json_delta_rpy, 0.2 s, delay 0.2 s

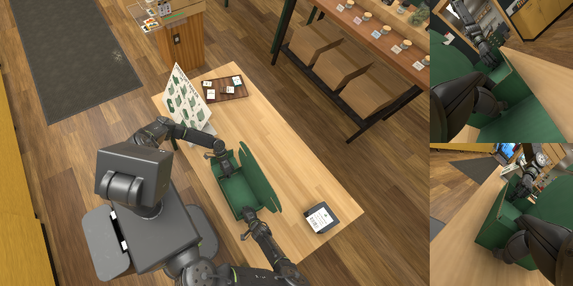R 362 -111 22, -2 7 -100, 24 97 7, 12, tips 13 26 103, 17 49 104, 4 53 104, -11 59 102, -24 61 92. L 391 121 32, -2 -20 -98, 1 98 -20, 0, tips 11 -34 103, 21 -42 106, 5 -44 106, -9 -36 47, -18 -35 42. Base. Camera 132 -170 1219, 23 38 -90, 87 -50 1

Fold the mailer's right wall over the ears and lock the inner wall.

{"right": {"position": {"x": -0.3, "y": 0.1, "z": -0.3}, "grip": 0.00, "ring": {"ring_x": 0.0, "ring_y": -1.5, "ring_z": 0.0}}, "left": {"position": {"x": 0.3, "y": 0.0, "z": -0.2}}}
